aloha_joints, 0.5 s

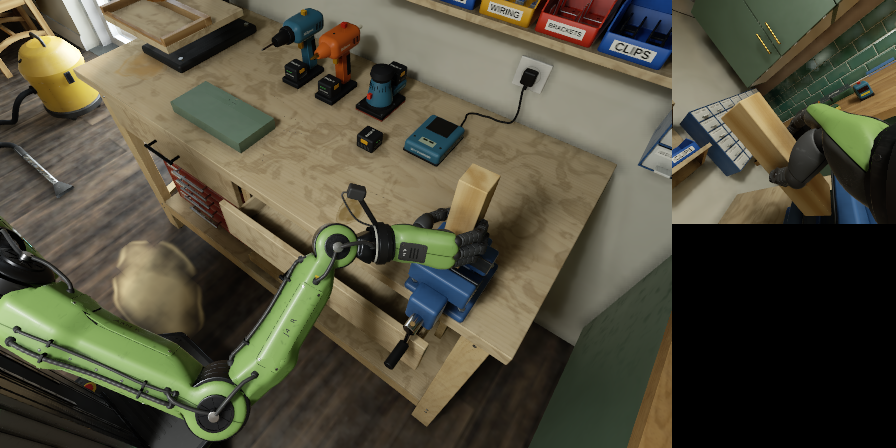R joints 28 62 93 -58 123, 605 -613 1130, 95 -17 -25, -12 -97 20, 39, tips 15 17 125, 21 73 125, 4 71 125, -12 69 122. Torso joints 606. Camera 163 -702 1651, 47 38 -80, 63 -78 -1
[0.481, 1.073, 1.622, -1.009, 2.146, 0.41, 0.015, 0.017, 0.125, 0.021, 0.073, 0.125, 0.004, 0.071, 0.125, -0.012, 0.069, 0.122, 0.606]

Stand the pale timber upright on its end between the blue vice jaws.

[0.495, 1.055, 1.594, -0.988, 2.145, 0.26, 0.018, 0.060, 0.109, 0.020, 0.048, 0.118, 0.005, 0.058, 0.121, -0.012, 0.064, 0.120, 0.607]
